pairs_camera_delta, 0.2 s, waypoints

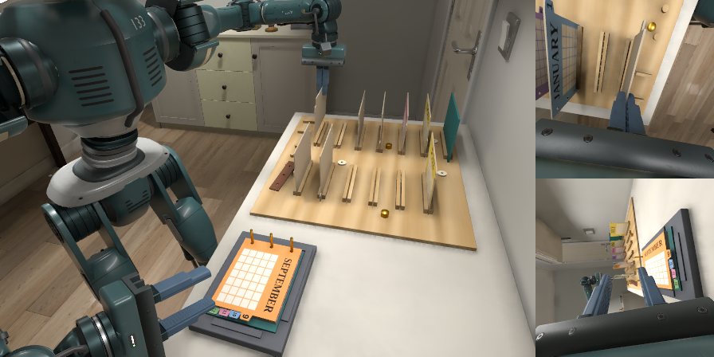R -90 153 501, 76 -27 59, 7 94 34, 40. L 153 -248 1025, 4 83 55, -95 -14 28, 1. Base. Camera 521, -6 -83 -56

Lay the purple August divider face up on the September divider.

R: position x=+6 y=-36 z=+7 rotation rx=-4.4 ry=+2.4 rz=-6.7 | L: position x=-2 y=-39 z=-35 rotation rx=-1.3 ry=-1.0 rz=+4.4 grip=-1 | base forward=+0 left=+0 turn_left=+0.0
